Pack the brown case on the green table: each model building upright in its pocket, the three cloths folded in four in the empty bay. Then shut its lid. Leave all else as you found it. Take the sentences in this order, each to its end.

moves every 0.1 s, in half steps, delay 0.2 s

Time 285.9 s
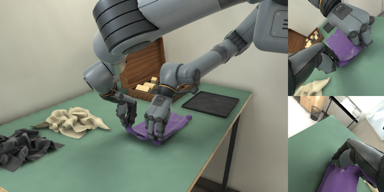C520 R513600430499600499447498415000t516537624i524551625m506554624r487542557e593532506 L483599447501600501437502423000t518456621i524442625m506454621r486457556e490507357

R497484496
hold
hold
hold
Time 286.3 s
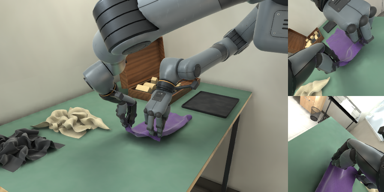C520 R512596429499600499447498415000t516537624i524551625m506554624r486543556e593531507 L483599447501600501437502423000t518456621i524442625m506454621r486457556e490507357

hold
R500498500
R502496501 L502496501
R503492504 L503492504499498502500
R506486507 L504486506499496502500
R507478512 L506478511500494500500
R510472516 L508470517500492500500
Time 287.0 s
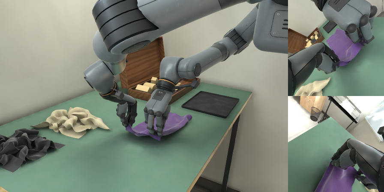C520 R513595430499600499447498415000t516537624i524551625m506554624r486543556e593531507 L484598447501600501437501422000t518456621i524442625m506454621r486457556e490507357

R515468520 L512464521500490500500
R518464524 L515462525500490500500
R519466526 L519466526
R519470531 L519468529
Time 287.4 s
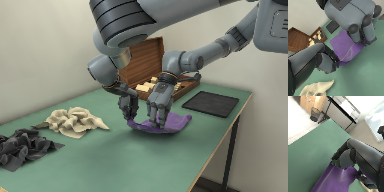C520 R515590433499600499447498415000t516537624i524551625m506554624r486543556e595528511 L485592450501600501442501419000t518456621i524442625m506454621r486457556e489504356

R520472532 L520472532
R520472534 L520474534e493488525
R521478534 L523476535
R525482536 L524480538
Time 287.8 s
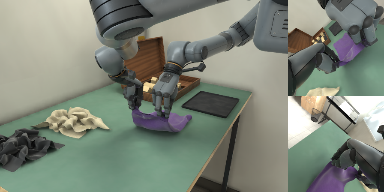C520 R519583440499600499447498415000t516537624i524551625m506554624r486543556e601523517 L489585457501600501444501417000t518456621i524442625m506454621r486457556e488501358

R526486539 L526486539
R523490540 L525490541
R523496540 L525496541
R525502541 L526502539
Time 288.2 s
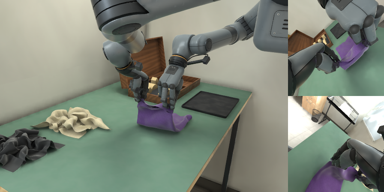C520 R524579448499600499447498415000t516537624i524551625m506554624r486543556e607517522 L495581465501600501443502418000t518456621i524442625m506454621r486457556e487500364

R526506539 L526506539
R525510536 L522510537
R520510532 L520510532
R517508526 L517508526e503500530
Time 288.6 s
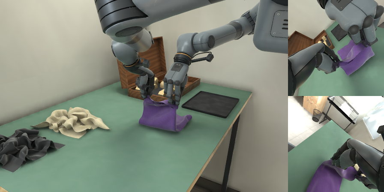C520 R529579456499600499447498415000t516537624i524551625m506554624r486543556e615512526 L500581474501600501444501417000t518456621i524442625m506454621r486457556e487502372

R511506519 L511506519e502498523
R507504512 L507504512e503502512
Le502504505
L502500501
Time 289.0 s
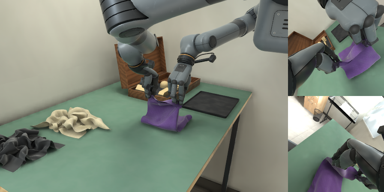C520 R533581462499600499447498415000t516537624i524551625m506554624r486543556e619508527 L504583480501600501444501418000t518456621i524442625m506454621r486457556e489503378

hold
hold
R503504504 L503504504
R506510510 L506510510
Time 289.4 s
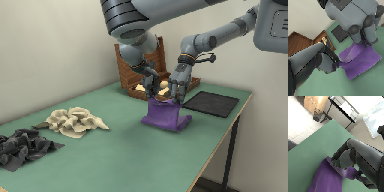C520 R534581463499600499447499415000t516537624i524551625m506554624r486543556e620508527 L504583480501600501444502417000t518456621i524442625m506454621r486457556e489503379

R512516517 L509516518499498502500
R517520521 L512520521
R518522524 L515522525500500500500
R518524524 L515522525
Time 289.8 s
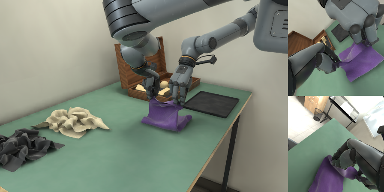C520 R535584465499600499447499415000t516537624i524551625m506554624r486543556e621507527 L506586483501600501444501417000t518456621i524442625m506454621r486457556e490505381

R516524523 L513522524
R516524523 L512524521
R515526520 L513528519
R514528518 L511528519
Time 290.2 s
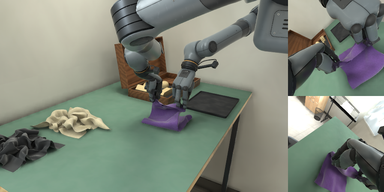C520 R539589470499600499447498415000t516537624i524551625m506554624r486543556e624506527 L509591489501600501444501417000t518456621i524442625m506454621r486457556e493508387

R513530515 L509528518
R512528517 L509528518
R507522512 L507524512
R507516508 L506516507
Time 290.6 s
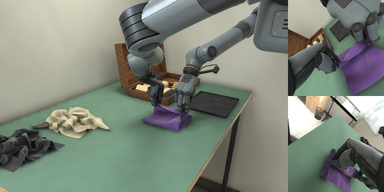C520 R542595474499600499447498415000t516537624i524551625m506554624r486543556e626506527 L511597493501600501444501417000t518456621i524442625m506454621r486457556e497512392

R504508502
L500502500
hold
hold
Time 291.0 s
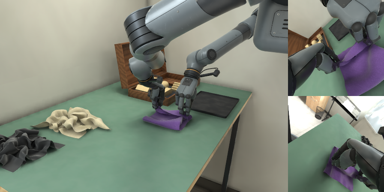C520 R543598476499600499447498415000t516537624i524551625m506554624r486543556e626507527 L512600494501600501444501417000t518456621i524442625m506454621r486457556e500514395

hold
R500500500 Lt502480491i499517494
Rt503519492i499493497m500497497r500499503 Lt501492497i499508497m500495501r500501502
R499502497t501495499i501513501m500514501r500499505 L498500499t499515503i501490500m500478504r500503506
R499504497t501477500i503527500m500520501r500497507 L498502499t500526503i502480500m500467504r500501507
Rt501472500m500525501r500498507 L499502497t500530503i502481500r500501506
R500502500t500478500i501515499r500500506 Lt500522500i501485499m500484500r500500505
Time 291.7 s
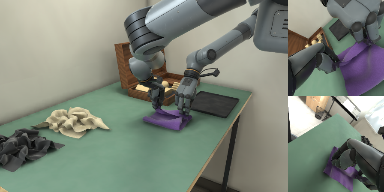C520 R543598476499600499447498415000t516538623i524554626m506557623r487542559e626507527 L512600494501600501444501417000t518456621i525441625m506448622r487458559e500514395

Rt500491500i501508499m500508500r500500504 Lt499511499
Rt500498500
Li500499500
hold
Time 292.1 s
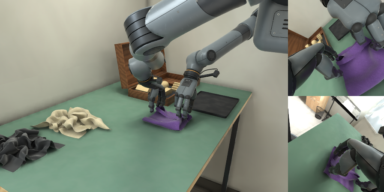C520 R542599475499600499447498415051t517512624i526578625m506581625r487540566e626507527 L512601494501600501444501417050t517486624i527420624m506420625r487459566e500515395

hold
L500500500
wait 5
R497502501 L503502499
R495504502503502499500 L505506498503498499500
R494506504504502495500 L510510498504498497500
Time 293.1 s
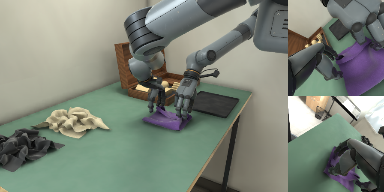C520 R542599476499600499447499415053t517512624i527581625m506581625r487540567e626507527 L512601494501600501444501417052t517488623i527419624m506419625r487459566e500515395

R493508506506500496500 L510514498504496495500
R490508506506500496500 L511514501506496496500
R492508507506500496500 L511512501505498498500
R495506511506500496500 L512506508503498499500
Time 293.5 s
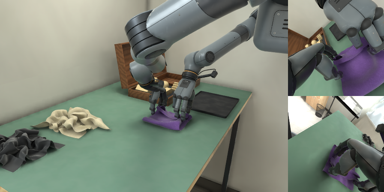C520 R541600477501600502447503416053t517512624i527581625m506581625r487540567e624509526 L514603493503600504446505416052t517488623i527419624m506419625r487459566e500516394

R499504513 L514502513
R504502515 L512500517e507496519
R509502518 L511500519
R512502517 L511500519
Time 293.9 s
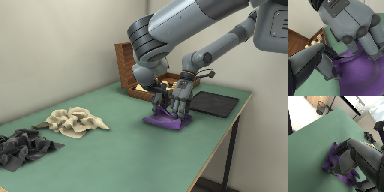C520 R540602479504600505447507416053t517512624i527581625m506581625r487540567e623510526 L516605496504600506447507415052t517488623i527419624m506419625r487459566e502518394

R513500519 L511500519
R512500517 L511500519
R512500517 L512500517
R511500519 L512500517
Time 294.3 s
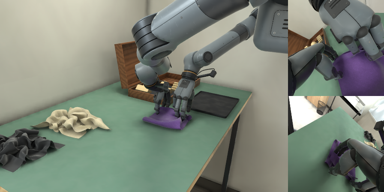C520 R543602483503600505447506416053t517512624i527581625m506581625r487540567e625507527 L519605500504600506447507415052t517488623i527419624m506419625r487459566e504518399

R511500519 L511500519
R513500519 L511500519
R511500519 L510500516
R509500513 L509498513
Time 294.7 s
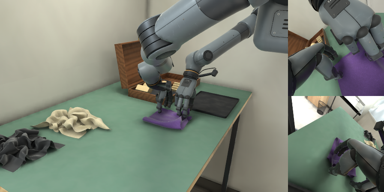C520 R545602487503600505447506416053t517512624i527581625m506581625r487540567e626505527 L521605504504600506447507415052t517488623i527419624m506419625r487459566e507518402

R507500508 L506498510
R503500504
hold
Lm500498500
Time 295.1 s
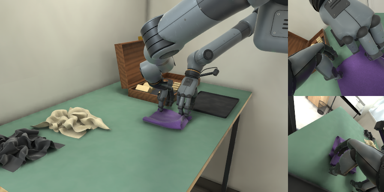C520 R547602490504600505447506416053t517512624i527581625m506581625r487540567e628503528 L523605506504600506447507415052t517488623i527419624m506421624r487459566e509519405

hold
Lm500497500
R500496500 L502492501
R500492500 L501480498
R500488500 L499468497
R500484500 L497460492e471476486
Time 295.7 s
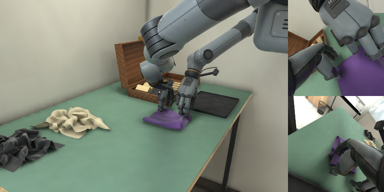C520 R547602490504600505447506416053t517512624i527581625m506581625r487540567e628503528 L523604506504600506447507415052t517488623i527419624m506420624r487459566e509518405

R500480500 L485458480497498501500m500501500e463470476
R500476500 L471462467497496501500e457472464
R498476499 L464464459497496501500e459476456
R496476498 L461468455495494502500
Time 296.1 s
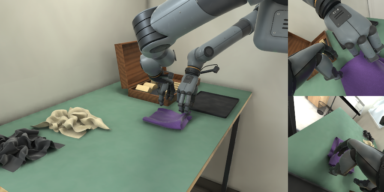C520 R547599490503600505447506416053t517512624i527581625m506581625r487540567e629501528 L522596504503600505447506415053t517488623i527419624m506418624r487459566e503514401

R492478498500502500500 L461468455495494502500
R487482499 L462470453495494502500
R486484498497504501500 L461472455495494502500
R484484497 L460474454496494503500
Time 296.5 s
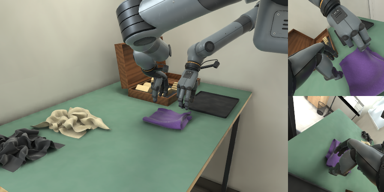C520 R546594490504600506446507416053t517512624i527581625m506581625r487540567e629498529 L514588495501600503451503413053t517488623i527419624m506419624r487459566e494508391

R481486498497504501500 L459482452497496501500
R479486497496504503500 L456490448498496499500e483480452
R479484497498504504500 L455494450498494499500e486482454
R481484498499504502500 L454494452500494500500e489484453
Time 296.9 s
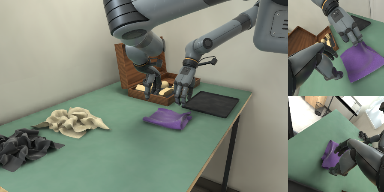C520 R543590489503600504444505417053t517512624i527581625m506581625r487540567e628498529 L505583485499600500455500411053t517488623i527419624m506419624r487459566e489504381

R481486498497504501500 L455496450500494500500
R481486498497504501500 L457494451500494500500
R484486497497504501500 L461496455498496499500
R486490498498502504500 L467496462498496499500
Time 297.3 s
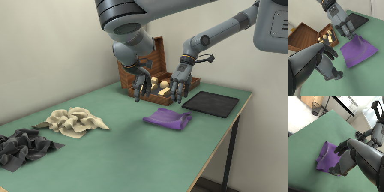C520 R538587489502600502441503419053t517512624i527581625m506581625r487540567e627498530 L495582474499600501459500409053t517488623i527419624m506419624r487459566e487500370

R489492499499502502500 L475498473
R494494499 L482498483500498500500
R496496500 L491498491
R498500499499500502500
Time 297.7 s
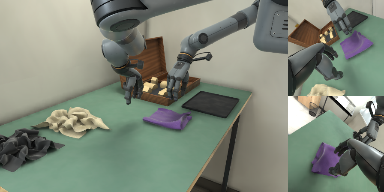C520 R535585488501600501440501420053t517512624i527581625m506581625r487540567e626498530 L488581465500600500462500408053t517488623i527419624m506419624r487459566e486498363

R500500500
hold
R501500498t500504500i500497500m500497500
R495504491501498498500t500506500i500495500m500495500 L495496496500498500500
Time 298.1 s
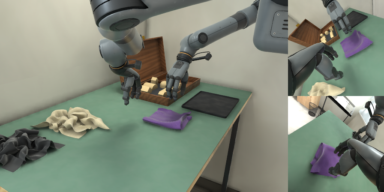C520 R534584488500600500439500420053t517512624i527581625m506581625r487540567e626499530 L486581464500600500462500407053t517488623i527419624m506419624r487459566e486498361

R488508483504496497500m500495500 L491492491500496500500
R478514472506492496500i500499500m500499500 L485484484500492500500
R470520460506488496500t501510499i500495500m500495499r500501498e452528495 L479480479500490500500
R468520456506488496500t500501500i500498500m500499500r500500499 L475478477500488500500
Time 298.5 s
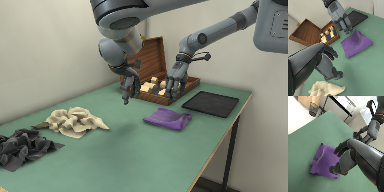C520 R533585487501600501441502420044t517517624i526577625m506577625r487540567e624500530 L486580463500600500463500407053t517488623i527419624m506419624r487459566e486497360

R469520457506488496500t500507499i500494499m500495499r500500498 L477478478501488498500
R469520457506488496500t499496500i500501500m500501500r500500501 L477476478500488500500
R469520459508490497500 L477476478500488500500
R474526461506492496500 L477476478500488500500e500474476
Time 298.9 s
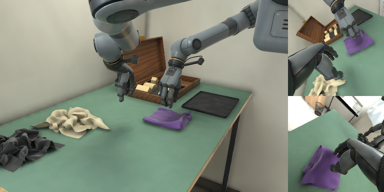C520 R527589478504600506448507415036t517522623i526574625m506574624r487540566e613507528 L481575458500600500471500404053t517488623i527419624m506419624r487459566e486494355

R477532465504494497500 L477478478498488499500
R483542474503496499500 L475476477498488499500
R488546483 L479478479500490500500
R495540491 L483482483500492500500
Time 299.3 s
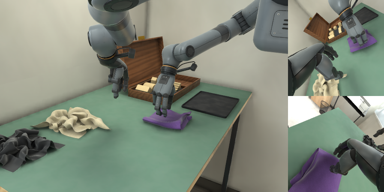C520 R521595469506599511454512412040t516519623i526575625m506575624r487540567e602514523 L476570454500600500480500402053t517488623i527419624m506419624r487459566e486489349

R501528498 L487488490500494500500
R502514501 L495494496
hold
hold
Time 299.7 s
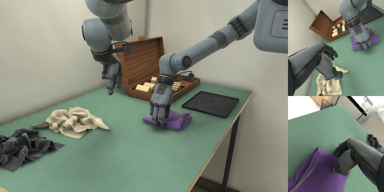C520 R519604467506599511455513412040t516519623i526575625m506575624r487540567e600518520 L472566450500600500487500401053t517488623i527419624m506419624r487459566e487487346

hold
R500500500
R500502500
R500504500
R502504501
hold
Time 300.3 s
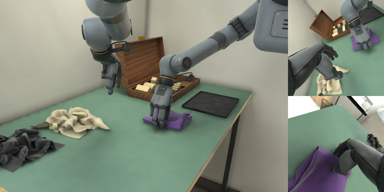C520 R519604467506599511455513412040t516519623i526575625m506575624r487540567e600519520 L472566450500600500487500401053t517488623i527419624m506419624r487459566e487487345

R500502500
R500504500
R500504500
R502504501
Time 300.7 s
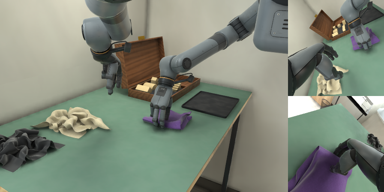C520 R520605467506599511455513412040t516519623i526575625m506575624r487540567e600519520 L472566450500600500487500401053t517488623i527419624m506419624r487459566e487487345

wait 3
R501504503t500505500i500495500m500496500
R503504504
R504504506m500496500
R505502509t500504500i499494499m500496500
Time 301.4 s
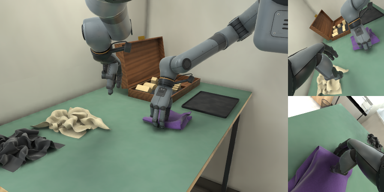C520 R519605467506599511455512412039t516519623i526574625m506574624r487540567e600519519 L472566450500600500487500401053t517488623i527419624m506419624r487459566e487487345

R505502509m500496500
R504502506t500503500i500495500m500496500
R502500505t500503500i500497500m500496500
R502500505t500504500i500496500m500496500
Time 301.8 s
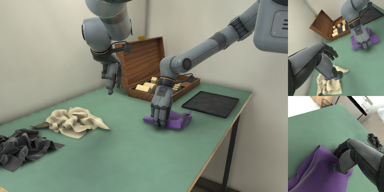C520 R520606468506599511455512412027t517525623i525568624m506569624r487540567e600519520 L472566450500600500487500401053t517488623i527419624m506419624r487459566e487487345

R504502506i500495500m500496500
R504502506t500504500m500496500
R504504506t500504500i500496500m500496500 L500500500
R504504506t500504500i499495500m500496500
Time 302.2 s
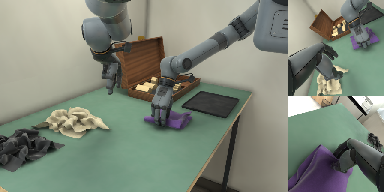C520 R521606469506599511455513412019t517528623i525565624m506564624r487540567e601518520 L472566450500600500487500401053t517488623i527419624m506419624r487459566e487487345

R503502508t500504500i499494500m500495500
R503502508t500504500i499494500m500495500
R502502505t500504500i499493499m500495500
Rt500504500i499493499m500495500
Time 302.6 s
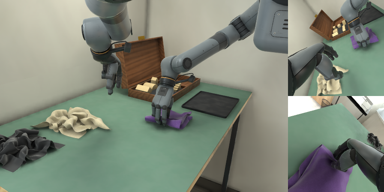C520 R521606470506599511455512412011t517533623i525561625m506559624r487540567e601518521 L472566450500600500487500401053t517488623i527419624m506419624r487459566e487487345

R502502501t500505500i499493500m500495500
Rt500505500i499494500m500494500
Rt500507499i499492498m500493499
Rm500493499
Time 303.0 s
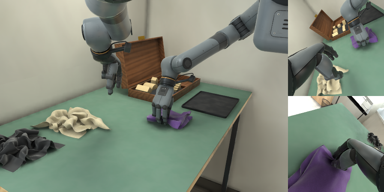C520 R521606471506599511455513412003t516535624i524555626m506555625r487540567e602518521 L472566450500600500487500401053t517488623i527419624m506419624r487459566e487487345

Rt502515496i499490497m500492496r500500499
Rt503525490i499485494m500488492r500500497
Rt505533485i498481492m500484490
Rr500500497
Rr500500497
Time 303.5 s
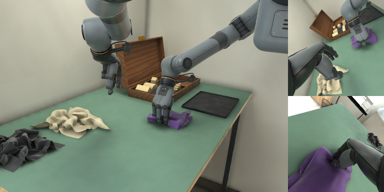C520 R521606471506599511455513412000t516537625i524553626m506553626r487540566e602518521 L472566450500600500487500401053t517488623i527419624m506419624r487459566e487487345

Rr500500497
Rr500500497
Rr500500497
hold
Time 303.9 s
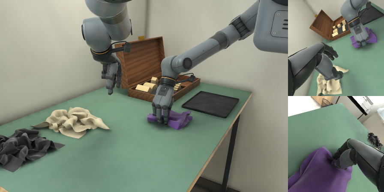C520 R521606471506599511455513412000t516537624i524552625m506553626r487541562e602518521 L472566450500600500487500401053t517488623i527419624m506419624r487459566e487487345

Rr500501497
hold
R500498500
R502494501497500501500r500501499
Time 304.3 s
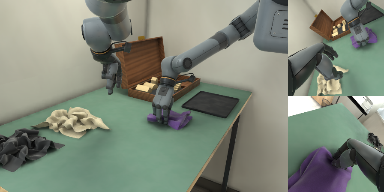C520 R521606471506599511455513412000t516537624i524552625m506553626r487541558e602518521 L472566450500600500487500401053t517488623i527419624m506419624r487459566e487487345

R503486504
R503478504496500503500
R502472505494500504500r500501500
R503468504492500503500
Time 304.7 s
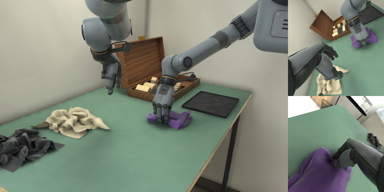C520 R522604471505599510455512412000t516537624i524552625m506553626r487542557e603517521 L472566450500600500487500401053t517488623i527419624m506419624r487459566e487487345

R504468506494500504500
R503470508495500502500
R506472510495502502500
R506470510496504503500
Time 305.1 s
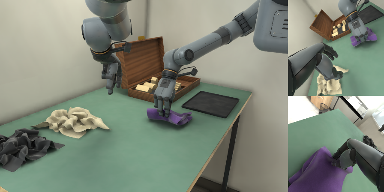C520 R522598472502600506454506411000t516537624i524552625m506553626r486543557e606514524 L472566450500600500487500401053t517488623i527419624m506419624r487459566e487487345

R506470511497504501500
R507470512496504500500
R506472510
R506474511497504501500
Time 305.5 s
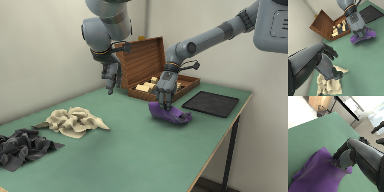C520 R524592474501600503452503412000t516537624i524552625m506553626r486543557e610510526 L472566450500600500487500401053t517488623i527419624m506419624r487459566e487487345

R504476511
R506482507497502501500
R505488504
hold
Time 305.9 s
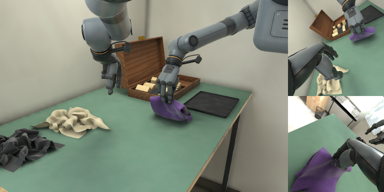C520 R525586477500600501450501413000t516537624i524552625m506553626r486543557e613507528 L472566450500600500487500401053t517488623i527419624m506419624r487459566e487487345

hold
hold
hold
hold
hold
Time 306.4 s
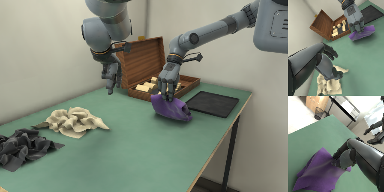C520 R525584477500600500450500413000t516537624i524552625m506553626r486543557e614505528 L472566450500600500487500401053t517488623i527419624m506419624r487459566e487487345

R501494503500502500500
R504488506
R506480510500502500500
R509472513500504500500
R509466518500506500500
R510462520500506500500
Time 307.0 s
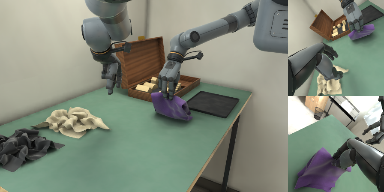C520 R526582479500600500449500414000t516537624i524552625m506553626r486543557e615504529 L472566450500600500487500401053t517488623i527419624m506419624r487459566e487487345

R510462520500504500500
R510464520500506500500
R510466520500508500500
R512470521500510500500
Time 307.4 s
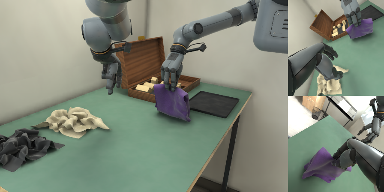C520 R528574483500600500446500416000t516537624i524552625m506553626r486543557e620498531 L472566450500600500487500401053t517488623i527419624m506419624r487459566e487487345

R510474525500512500500
R510478525500514500500
R510478525500516500500
R510480525498516499500
